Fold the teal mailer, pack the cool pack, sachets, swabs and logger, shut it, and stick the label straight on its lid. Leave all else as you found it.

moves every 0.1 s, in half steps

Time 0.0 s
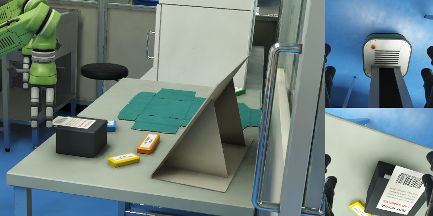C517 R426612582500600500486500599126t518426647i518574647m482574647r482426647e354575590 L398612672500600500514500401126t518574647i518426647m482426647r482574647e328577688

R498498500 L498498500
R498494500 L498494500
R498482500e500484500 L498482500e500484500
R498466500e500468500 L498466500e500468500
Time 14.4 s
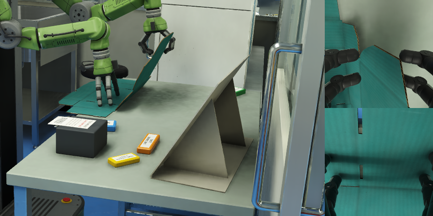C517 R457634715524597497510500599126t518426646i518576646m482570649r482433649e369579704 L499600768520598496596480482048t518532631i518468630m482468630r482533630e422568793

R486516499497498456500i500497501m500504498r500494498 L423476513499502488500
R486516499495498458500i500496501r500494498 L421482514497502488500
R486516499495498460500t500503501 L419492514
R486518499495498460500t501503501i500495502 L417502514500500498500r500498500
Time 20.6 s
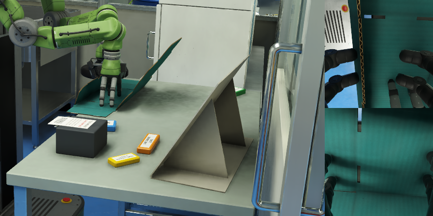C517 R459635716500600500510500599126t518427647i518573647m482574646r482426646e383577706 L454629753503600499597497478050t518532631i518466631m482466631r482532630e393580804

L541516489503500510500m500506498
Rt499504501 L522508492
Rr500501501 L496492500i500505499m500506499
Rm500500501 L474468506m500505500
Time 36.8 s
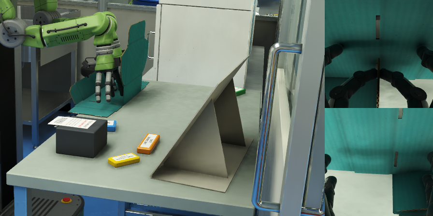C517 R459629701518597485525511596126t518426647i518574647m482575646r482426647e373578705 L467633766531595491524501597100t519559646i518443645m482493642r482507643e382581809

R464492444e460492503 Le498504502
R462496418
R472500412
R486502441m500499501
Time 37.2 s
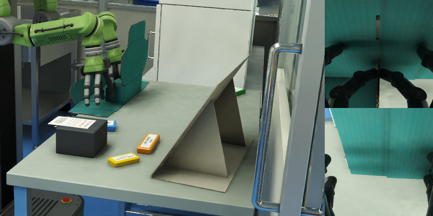C517 R452628685518597486525510596126t518426647i518574647m482576646r482426647e366576706 L467633766531595491524501597100t518559646i518443645m482493642r482507643e382581809

R498502478m500498501
hold
hold
hold
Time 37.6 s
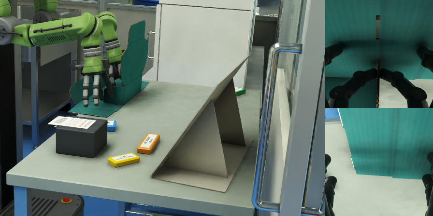C517 R451628684518597485525510596126t518426647i518574647m482574647r482426647e366576707 L467633766531595491524501597100t519559646i518443645m482493642r482507643e382581809

hold
R506502500
hold
R506502500
hold
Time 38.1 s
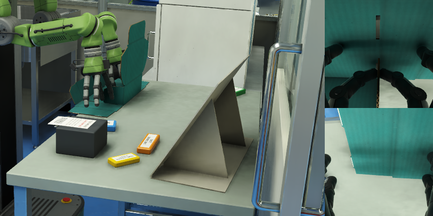C517 R452628684518597485525510596126t518426647i518574647m482574647r482426647e366576707 L467633766531595491524501597100t519559646i518443645m482493642r482507643e382581809

R504502500
hold
R483494491495502508500
R446480474485504519500
R419470464480504527500
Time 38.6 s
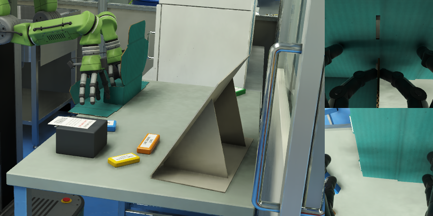C517 R446626681511597480525517595126t518426647i518574647m482574647r482426647e365575707 L467633766531595491524501597100t519559646i518443645m482493642r482507643e382581809

R411468460480506529500
R406476470482506527500
R401490489487504519500
R394504507493502513500e411490514 Le496502502
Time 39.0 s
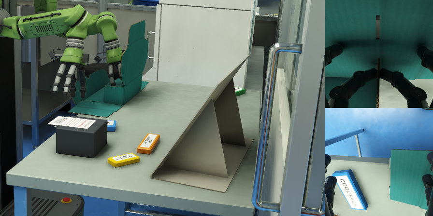C517 R425621675494595468524532592126t518426647i518574647m482574647r482426647e354570709 L467633766531595491524501597100t519559646i518443645m482493642r482507643e382581809

R387514520e393500513 Le498500502
R417520542
R475522570
R530520560
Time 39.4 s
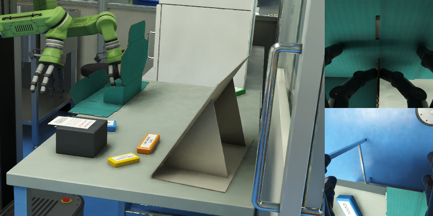C517 R408624684492594467523534591126t518426647i518574647m482574647r482426647e337569705 L467633766532594491524501597100t518559646i518443645m482493642r482507643e382581809

R568512521
R586502494e583534512 Le496500502
R590492490
R586486502
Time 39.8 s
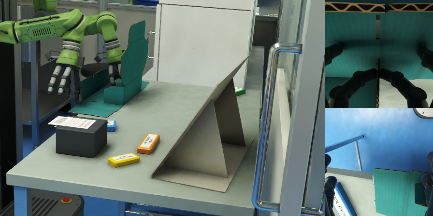C517 R423625686491594467523534591126t518426647i518574647m482574647r482426647e353575704 L467633766531595491524501597100t518559646i518443645m482493642r482507643e382581809

R580478521
R567478539
R554484558
R539492567
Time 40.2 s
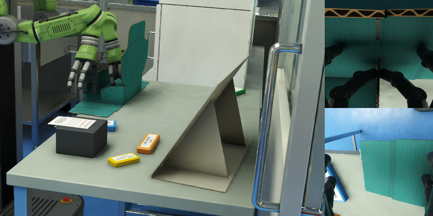C517 R437620693491594467523535591126t518426647i518573647m482573647r482426647e369575704 L467633766531595491524501597100t518559646i518443645m482493642r482507643e382581809

R523498571i500501499e530490502
R508506564e516484501 Le498506502
R493512551i500503499e502488498
R488512533i500504498e494496496
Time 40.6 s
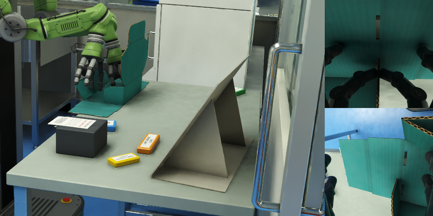C517 R439621707491594466523535591126t518426647i518572647m482574647r482426647e373572704 L467633766531595491524501597100t519559646i518443645m482493642r482507643e382581809

R495506514i500504499e496498498
R503498484i500503499
R511488449i500503499
R504486419
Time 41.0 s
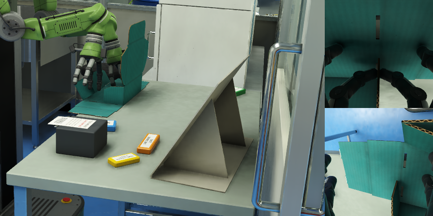C517 R439620704492594467523534591126t518426647i518576646m482574647r482426647e371572704 L467633766531595491524501597100t519559646i518443645m482493642r482507643e382581809

R491492404i500500499
R465504426498484502500i500499501
R434518480496456506500i500498501
R415528518495436510500
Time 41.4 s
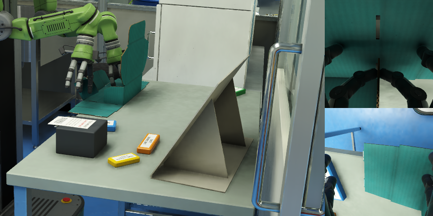C517 R431621691495594466509534594126t518426647i518576646m482574647r482426647e359572703 L467633766531595491524501597100t519559646i518443645m482493642r482507643e382581810

R410532530495430512500e394488447 Le498500502
R410532530495430512500e407490424 Le498498502
R412530530497430512500
R433522521499446510500
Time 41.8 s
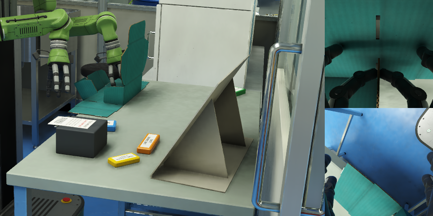C517 R411627698506592462458537583126t518426647i518574647m482574647r482426647e339568687 L467633766531595491524501597100t518559646i518443645m482493642r482507643e382580809

R470512508498474506500
Re497512490 Le498512504
Re498516502 Le498510502
hold
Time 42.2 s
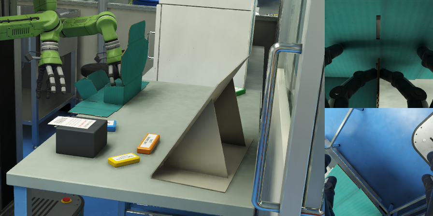C517 R407628698509592463448536577126t518426647i518574647m482574647r482426647e337568680 L467633766531595491524501597100t518559646i518443645m482493642r482507643e382581809

hold
hold
R502526500494478498500
R502552500490454497500
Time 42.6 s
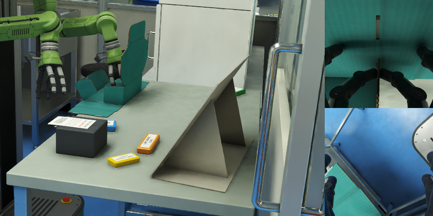C517 R407630698511592461443538573126t518426647i518574647m482574647r482426647e338568678 L467633766531595491524501597100t518559646i518443645m482493642r482507643e382581809

R502562500488444497500
R500560500486444499500
R500560500486444499500
R502560500488446497500
